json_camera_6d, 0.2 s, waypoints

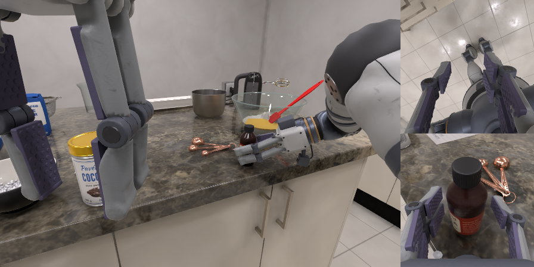R 118 40 532, -86 30 41, 30 -35 89, 68. L -75 23 127, 0 93 36, 100 2 -5, 46. Camera 275, 0 -93 -37
{"right": {"position": [0.118, 0.040, 0.532], "rotation": [-0.406, -0.889, -0.212, 0.298, -0.348, 0.889], "gripper": 0.068}, "left": {"position": [-0.075, 0.023, 0.127], "rotation": [0.055, -0.363, 0.930, 0.998, 0.019, -0.051], "gripper": 0.046}}

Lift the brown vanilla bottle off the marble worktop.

{"right": {"position": [0.117, 0.041, 0.532], "rotation": [-0.405, -0.889, -0.212, 0.299, -0.348, 0.889], "gripper": 0.028}, "left": {"position": [-0.075, 0.023, 0.127], "rotation": [0.055, -0.363, 0.930, 0.998, 0.019, -0.051], "gripper": 0.046}}
